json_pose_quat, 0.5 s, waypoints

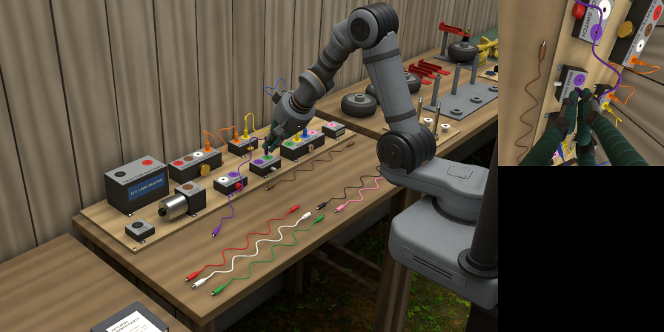R 658 20 111, 55 -2 -84, 40 88 24, 9. Base. Camera -401 1159 937, 61 -61 -50, -70 -71 1
{"arm": {"position": [0.658, 0.020, 0.111], "rotation": [0.279, 0.234, 0.929, 0.060], "gripper": 0.009}, "base": [0.000, 0.000, 0.000]}

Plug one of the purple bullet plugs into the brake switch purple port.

{"arm": {"position": [0.684, 0.024, 0.098], "rotation": [0.293, 0.245, 0.921, 0.074], "gripper": 0.000}}
